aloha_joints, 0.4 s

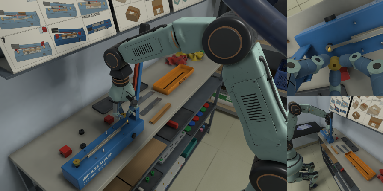R joints -2 15 92 -4 61 -34, 488 6 951, 2 -5 -100, 79 62 -2, 16, tips 0 -17 145, 13 8 145, -13 7 144. Torso joints 165. Base. Camera 50 498 1489, 47 -68 -57, -82 -58 1
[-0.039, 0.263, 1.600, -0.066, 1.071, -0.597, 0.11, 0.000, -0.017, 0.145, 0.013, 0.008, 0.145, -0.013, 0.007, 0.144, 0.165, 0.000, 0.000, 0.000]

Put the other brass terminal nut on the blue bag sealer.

[-0.022, 0.242, 1.657, -0.060, 1.040, -0.640, 0.01, 0.000, -0.012, 0.143, 0.007, 0.004, 0.141, -0.007, 0.004, 0.141, 0.165, 0.000, 0.000, 0.000]
